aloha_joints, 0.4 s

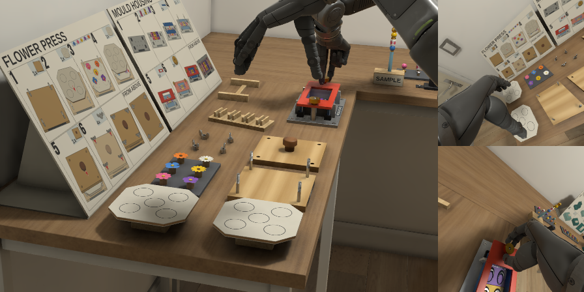R joints 122 50 -118 101 82 -108 145, 490 -365 865, 0 0 -100, -17 -99 0, 22, tips 15 28 124, 25 65 126, 6 65 125, -10 43 56, -22 42 51. L joints 120 64 -75 107 83 -92 42, 500 307 1058, 0 0 -100, -100 0 0, 96, tips 15 12 123, 21 -106 124, 4 -106 125, -13 -107 122, -28 -104 102. Torso joints 175. Base. Camera 334 1354 1340, 23 -90 -37, -97 -25 3
[2.101, 1.120, -1.312, 1.874, 1.449, -1.605, 0.736, 1.00, 0.015, 0.012, 0.123, 0.021, -0.106, 0.124, 0.004, -0.106, 0.125, -0.013, -0.107, 0.122, -0.028, -0.104, 0.102, 2.135, 0.865, -2.054, 1.760, 1.424, -1.889, 2.530, 0.23, 0.015, 0.028, 0.124, 0.025, 0.065, 0.126, 0.006, 0.065, 0.125, -0.010, 0.043, 0.056, -0.022, 0.042, 0.051, 0.175, 0.000, 0.000, 0.000]

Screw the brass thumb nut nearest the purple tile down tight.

[2.096, 1.121, -1.314, 1.875, 1.448, -1.601, 0.737, 1.00, 0.015, 0.012, 0.123, 0.021, -0.106, 0.124, 0.004, -0.106, 0.125, -0.013, -0.107, 0.122, -0.028, -0.104, 0.102, 2.217, 1.156, -2.085, 2.077, 1.057, -1.505, 1.747, 0.30, 0.015, 0.026, 0.124, 0.025, 0.069, 0.126, 0.006, 0.069, 0.125, -0.010, 0.042, 0.057, -0.021, 0.041, 0.051, 0.176, 0.000, 0.000, 0.000]
